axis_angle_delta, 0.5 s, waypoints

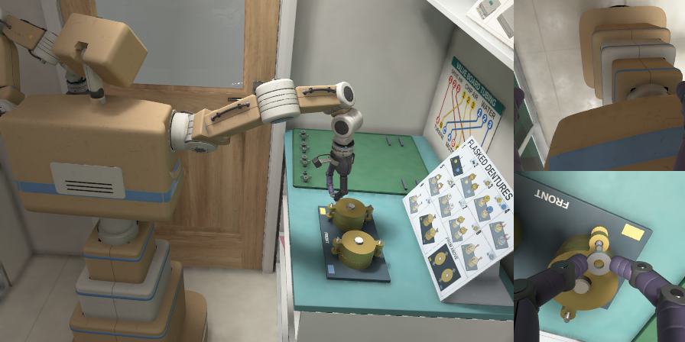R 13 -672 124, 0 0 -100, 93 38 0, 16, tips 0 -17 146, 0 16 146. L 185 129 172, 0 0 -100, 0 -100 0, 126, tips 0 75 146, 0 -74 147. Base. Camera -1009 -487 895, 82 4 -57, 7 -100 4

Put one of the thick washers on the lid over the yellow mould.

right position: 0.0 0.1 -3.0; gripper: 0.1; thumb: 0.0 0.7 -0.3; index: 0.0 -1.0 -0.4
left position: 0.0 0.0 0.0
base: 0.0 0.0 0.0
